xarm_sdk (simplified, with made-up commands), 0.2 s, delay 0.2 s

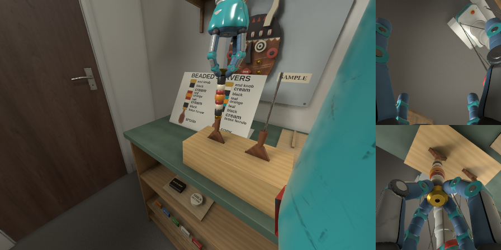R 295 -381 1089, -1 -1 -100, -98 21 0, 19, tips 0 -17 122, 16 0 123, 0 15 122, -17 0 122. L 454 161 1274, 0 0 -100, 0 -100 0, 126, tips 0 73 123, 73 0 123, 0 -73 123, -73 0 123. Base. Head -49 26. Camera 137 -69 1104, 59 -68 -44, -75 -66 0
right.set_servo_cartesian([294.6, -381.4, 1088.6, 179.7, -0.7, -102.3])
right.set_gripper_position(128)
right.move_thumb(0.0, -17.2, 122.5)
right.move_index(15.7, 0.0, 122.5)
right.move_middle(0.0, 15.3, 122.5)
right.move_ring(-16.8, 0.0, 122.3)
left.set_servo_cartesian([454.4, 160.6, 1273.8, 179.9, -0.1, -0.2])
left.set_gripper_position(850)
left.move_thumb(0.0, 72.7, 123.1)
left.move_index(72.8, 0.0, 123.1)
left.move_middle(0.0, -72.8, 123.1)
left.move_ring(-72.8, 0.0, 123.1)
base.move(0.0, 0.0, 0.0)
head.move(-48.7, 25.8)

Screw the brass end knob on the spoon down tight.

right.set_servo_cartesian([294.4, -380.8, 1089.1, 179.4, -0.3, -79.1])
right.set_gripper_position(171)
right.move_thumb(0.0, -19.6, 122.4)
right.move_index(18.2, 0.0, 122.5)
right.move_middle(0.0, 17.8, 122.5)
right.move_ring(-19.3, 0.0, 122.3)
base.move(0.1, 0.0, 0.0)
